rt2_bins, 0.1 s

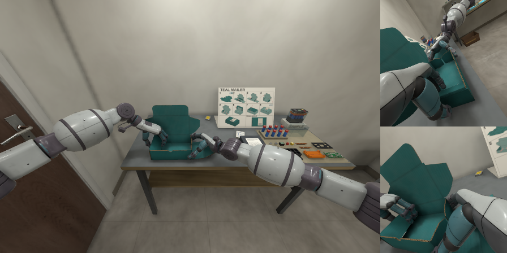R 790 0 34, 1 85 -53, 100 0 1, 119, tips 22 -17 149, 30 140 148, 6 138 151. L 797 198 47, 0 -5 -100, -19 98 -5, 50, tips 21 -23 153, 30 -93 155, 6 -94 155. Base. Head 0 34. Camera 239 -1 558, 83 0 -56, 0 -100 0

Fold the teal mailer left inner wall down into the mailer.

0 128 128 128 128 128 128 0 128 128 128 128 128 128 128 128 128 128 128 128 128 128 128 149 128 128 128 128 128 128 128 128 128 128 128 128 128 128
